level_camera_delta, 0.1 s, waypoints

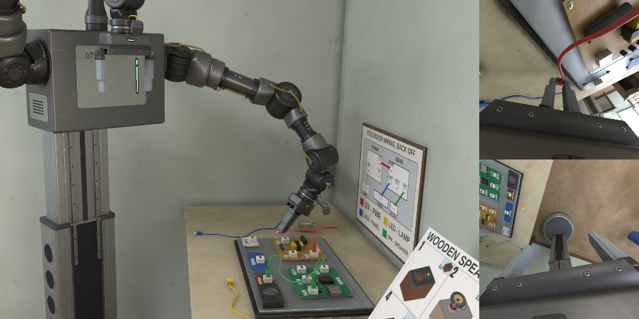R -262 96 1230, 0 100 0, -73 0 -68, 110. L 164 594 1687, -55 83 -8, -52 -41 -75, 15. Base. Camera 640, 0 21 98, 100 -2 0

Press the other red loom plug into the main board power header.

R499500500 L500430490501500501485 B500500499
